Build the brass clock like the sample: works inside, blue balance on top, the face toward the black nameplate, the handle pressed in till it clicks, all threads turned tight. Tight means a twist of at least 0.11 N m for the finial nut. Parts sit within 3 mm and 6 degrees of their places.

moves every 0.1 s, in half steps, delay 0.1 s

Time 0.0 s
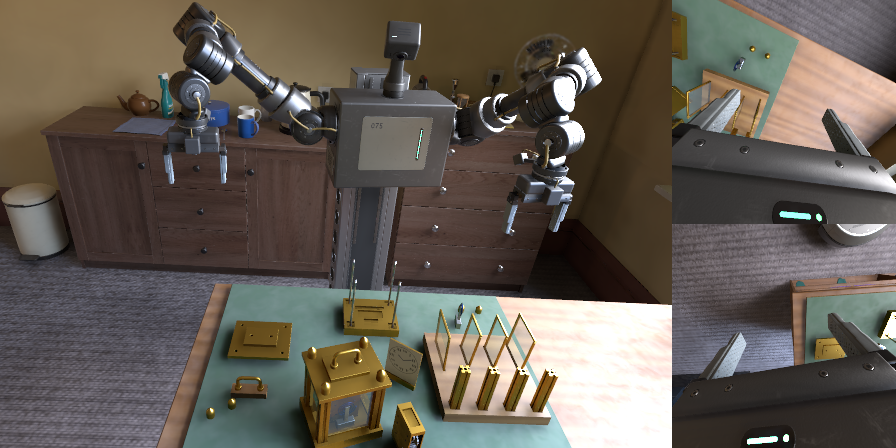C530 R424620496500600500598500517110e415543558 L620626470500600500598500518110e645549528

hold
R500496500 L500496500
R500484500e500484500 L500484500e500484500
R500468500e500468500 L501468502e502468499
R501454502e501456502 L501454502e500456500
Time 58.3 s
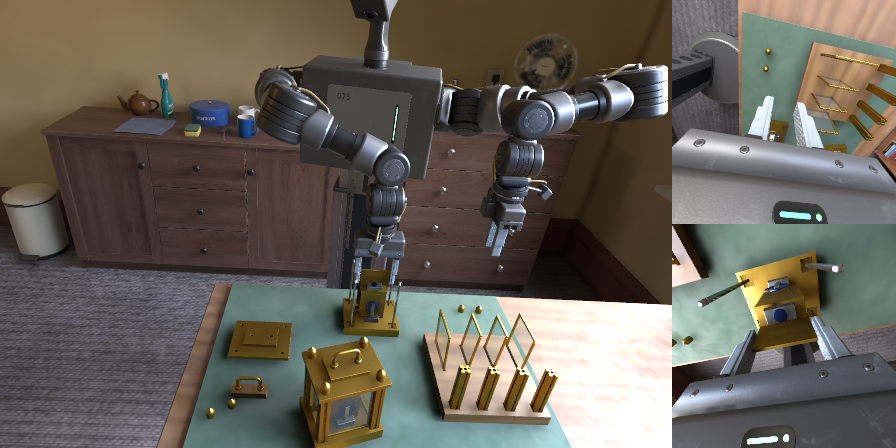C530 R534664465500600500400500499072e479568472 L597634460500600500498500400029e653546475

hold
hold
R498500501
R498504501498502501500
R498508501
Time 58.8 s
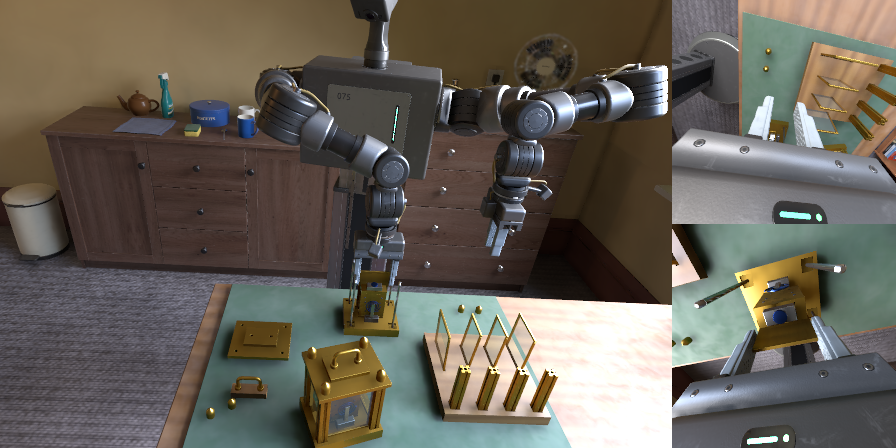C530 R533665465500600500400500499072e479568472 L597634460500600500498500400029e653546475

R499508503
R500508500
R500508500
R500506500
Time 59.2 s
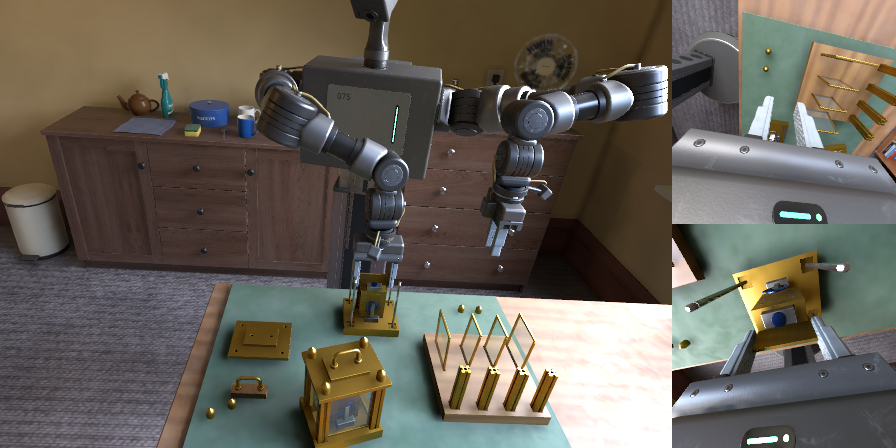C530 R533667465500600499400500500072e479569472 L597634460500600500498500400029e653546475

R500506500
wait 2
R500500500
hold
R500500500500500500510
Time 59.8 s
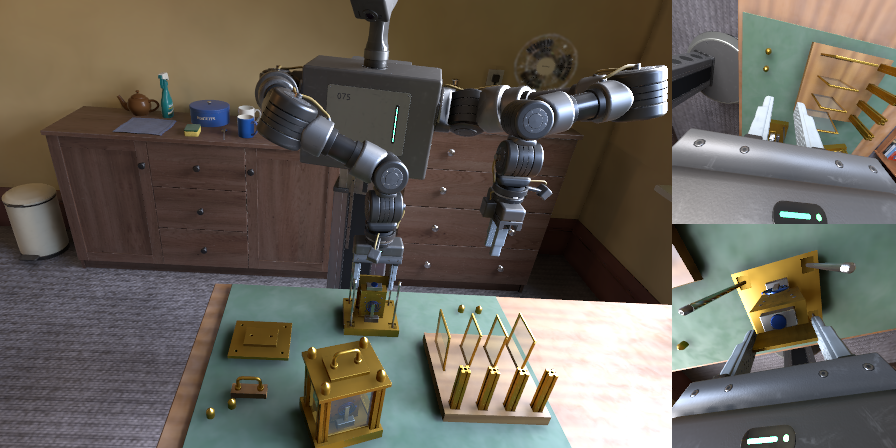C530 R533668465500600499400500499072e479571472 L597634460500600500498500400029e653546475

R500500500500500500509
hold
hold
hold
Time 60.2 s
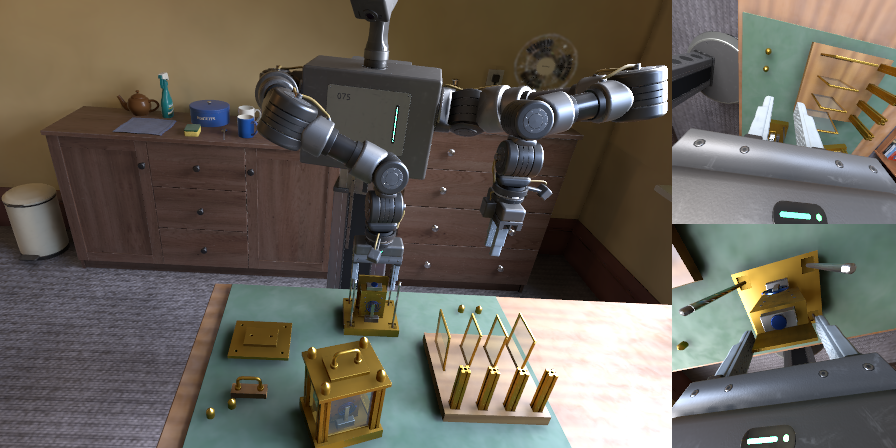C530 R533668465500600499400500499081e480571472 L597634460500600500498500400029e653546475

hold
hold
hold
hold
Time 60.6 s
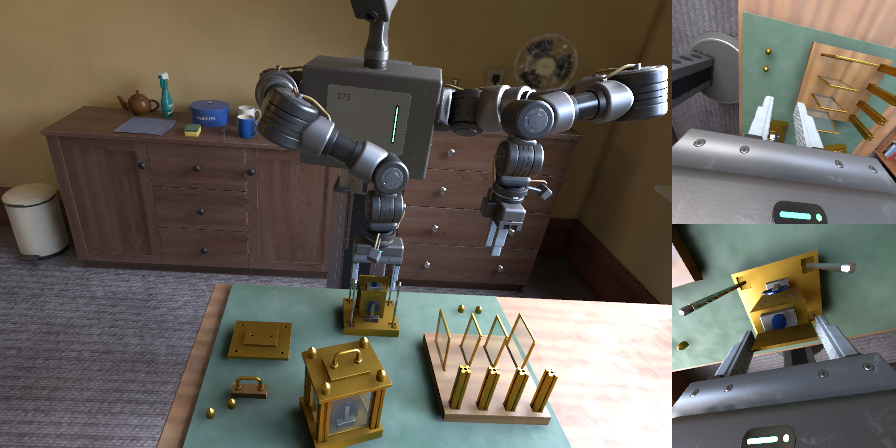C530 R533668465500600499400500499081e480571472 L597634460500600500498500400029e653546475

hold
R498474501 L492506479
R498446501 L482512453500500500508
R497428499 L471518428500498500500
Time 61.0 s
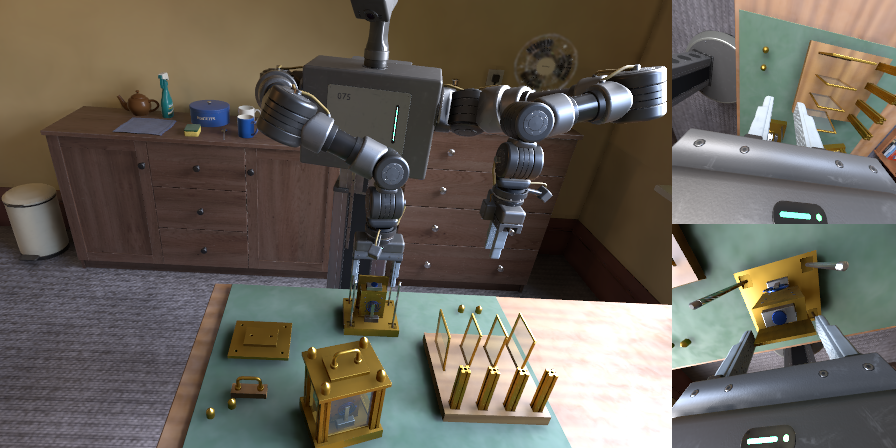C530 R533662465500600499400500499081e478566472 L595635455500600500498500400029e650547472

R494418500 L461524408
R469418507 L457526397e432508449
R439426514 L456528393e425510449
R407450520 L456526393497498499500e422518450
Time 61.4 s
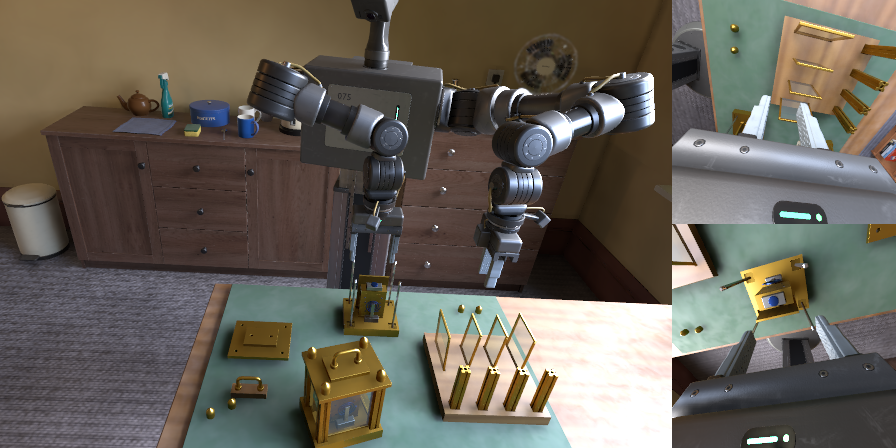C530 R529647466500600499400500500081e474557473 L588640436500600501499501400037e640549464

R386472526 L456526393e419520454
R376484527 L455528391498498501500e411522456
R378490527 L456528393498498501500
R376492529e387476536 L459530396498498501500
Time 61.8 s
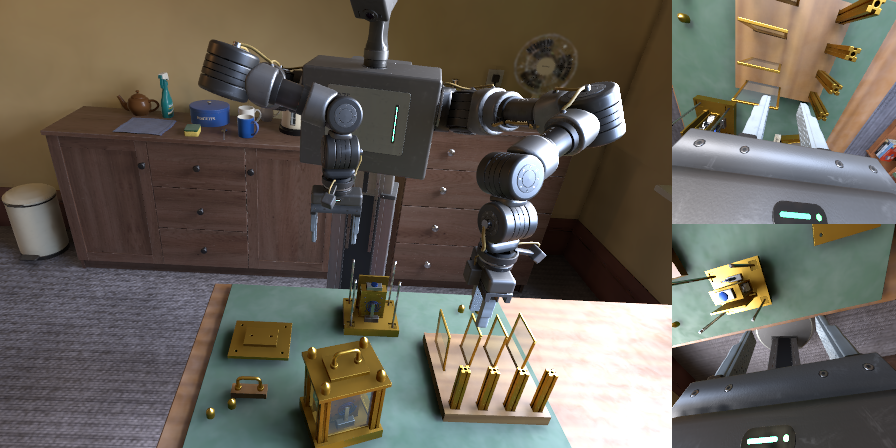C530 R504640471501600499400501500081e451550475 L578646413500600501500501400037e621553453

R375490530e389462550 L463534407
R376490529e387472557 L474536435
R376490529e385488562 L485532465
R380490528503500501500e387498568 L494520485
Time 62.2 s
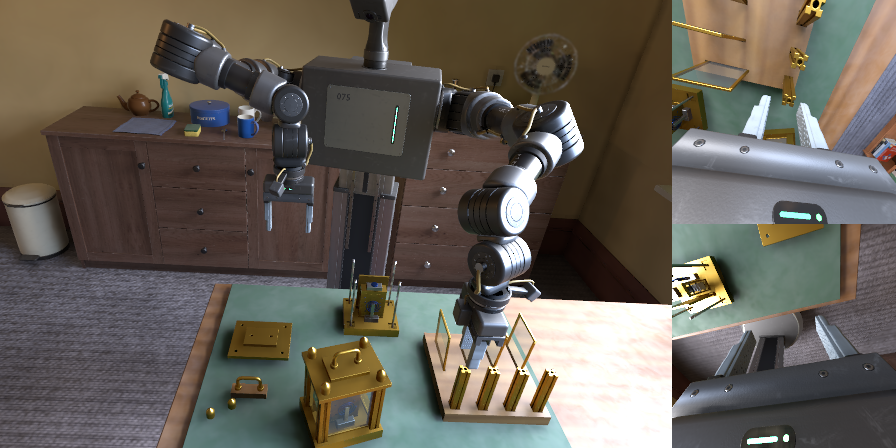C530 R477638477501600499400501499081e425544486 L571654396500600501501501400037e601562447

R390490526e398504570
R416492521e424502560
R442494515e450502544
R471498507e476500522
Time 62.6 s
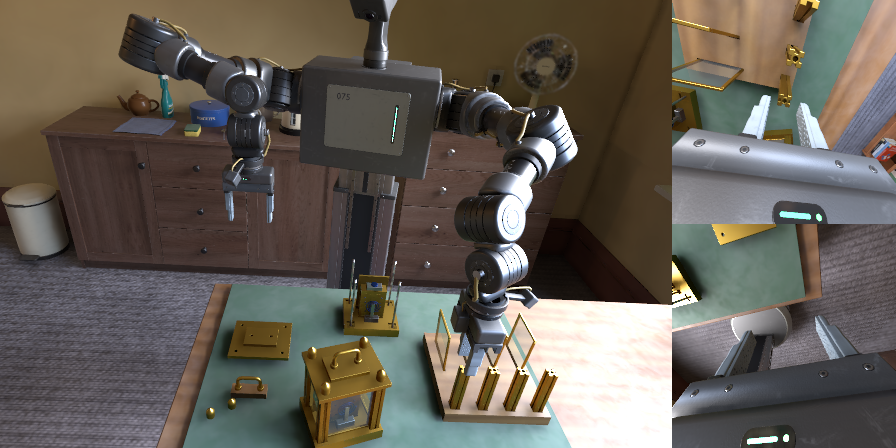C530 R455636483501600500400501499081e401545503 L570655395500600500501500400037e599564446

hold
hold
hold
L501514502
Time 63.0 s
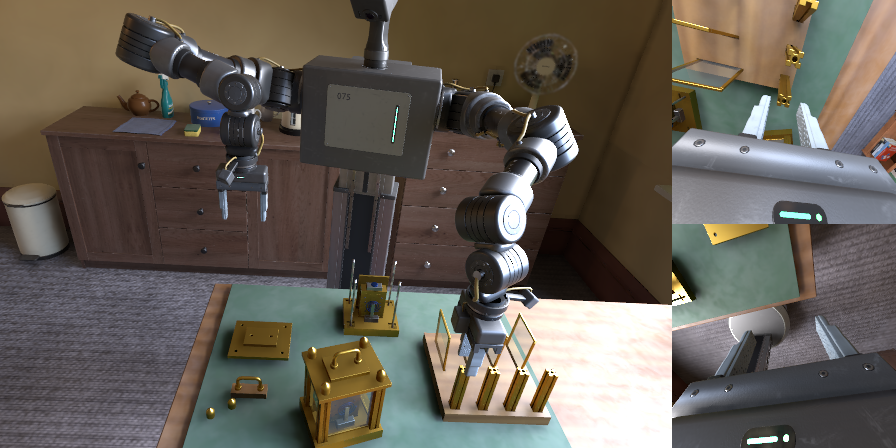C530 R454636483500600500400500499081e400545503 L571655395500600500501500400037e599564446

L501528502
L502542499
L502550499
L503552501
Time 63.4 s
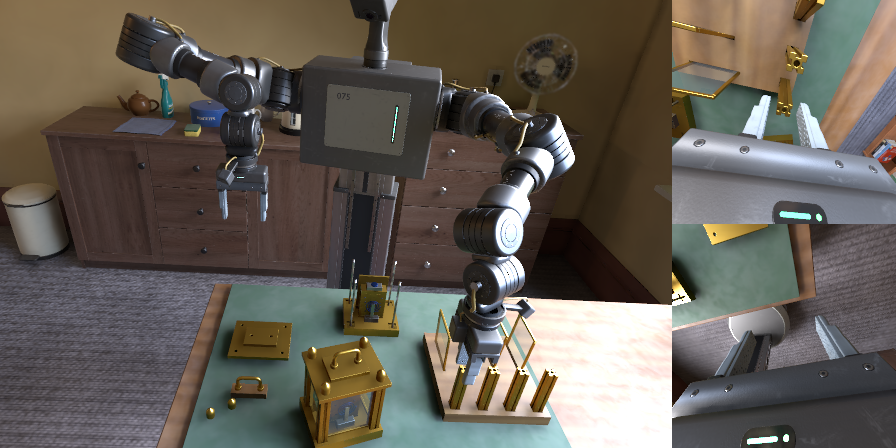C530 R454636483500600500400500500081e401544503 L571662395500600500501500400037e598568446

L501550502
L500540500497498499500e499538498
L500528500498498501464e504534500
L502516499500500500500
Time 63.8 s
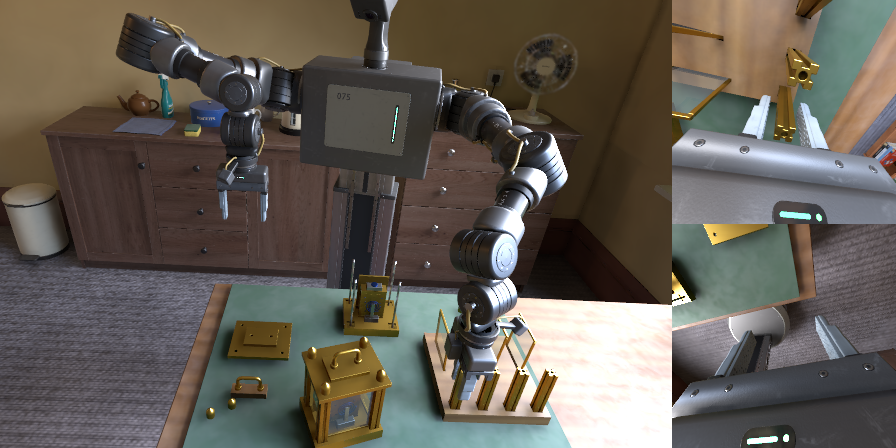C530 R454636483500600500400500500081e401544503 L571672395500600500502500400037e598576445

hold
hold
hold
hold
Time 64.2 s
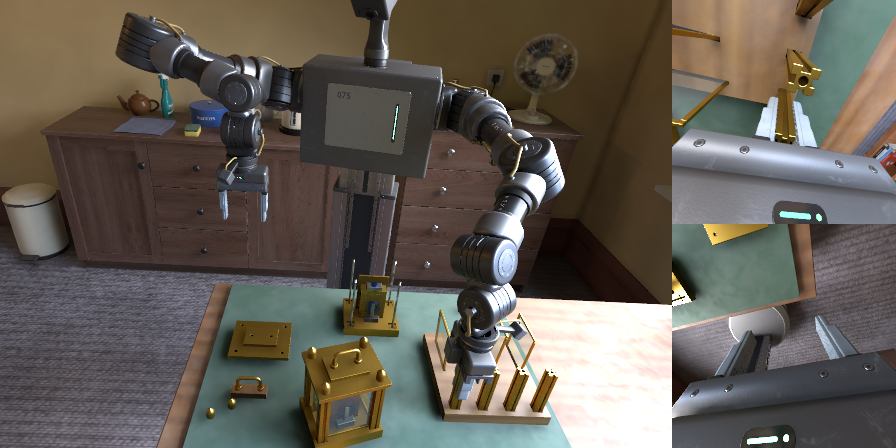C530 R454636483500600500400500499081e401544503 L571674395500600500502500400018e597579445

L501498502
hold
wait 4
L500496500
hold
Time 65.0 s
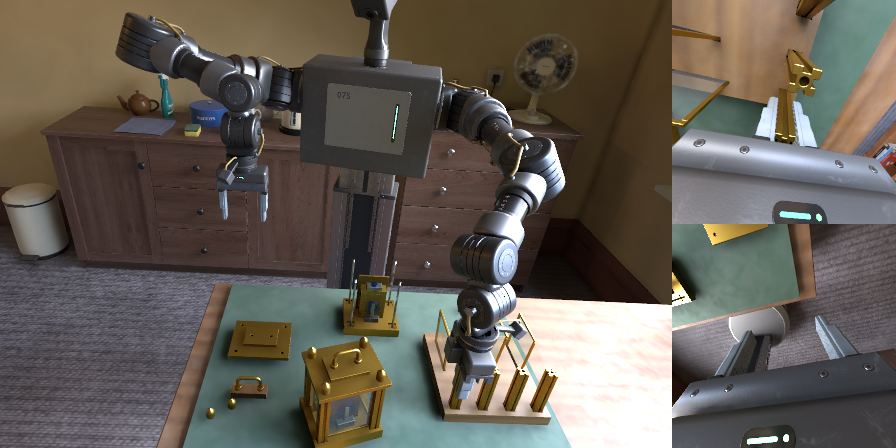C530 R454636483500600500400500500081e401544503 L571674395500600500502500400018e598579445

hold
hold
L498476501
L496454506
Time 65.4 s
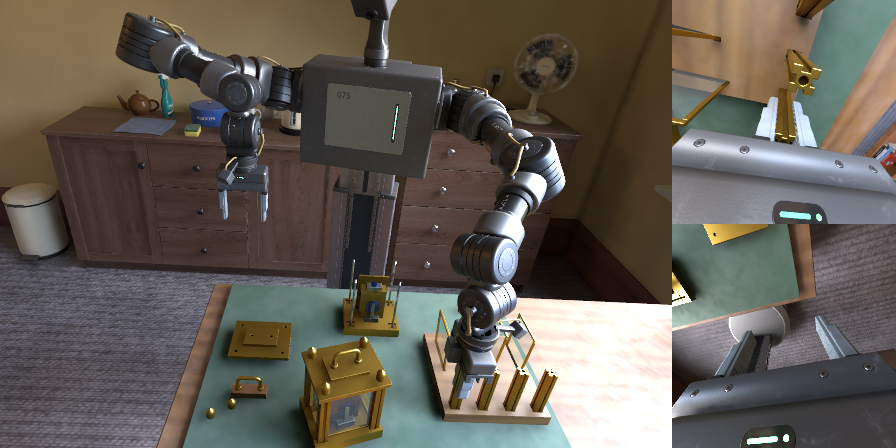C530 R454636483500600500400500500081e401544503 L571672395500600500501500400018e598577445

L480442531
L460442560
L447442580
L438448591e518458508
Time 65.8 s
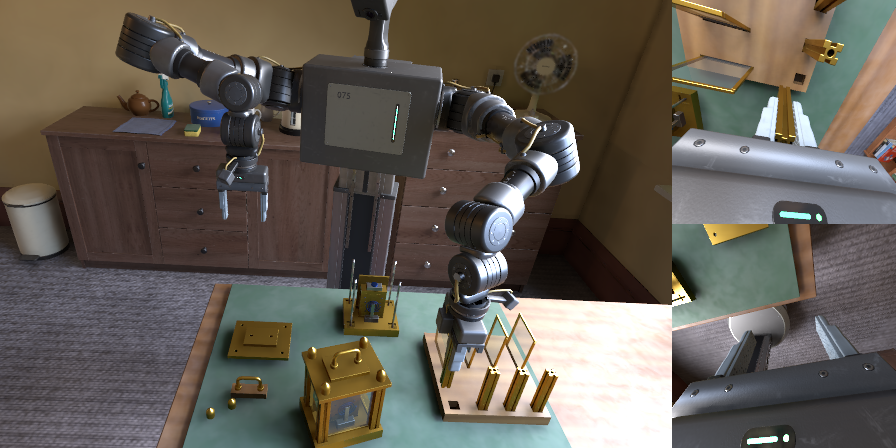C530 R454636483500600500400500499081e401544503 L565661404500600499502499400018e603570446

L434452597e500460506
L432452598e488452507
L433452600e475448507
L435454599e464454507
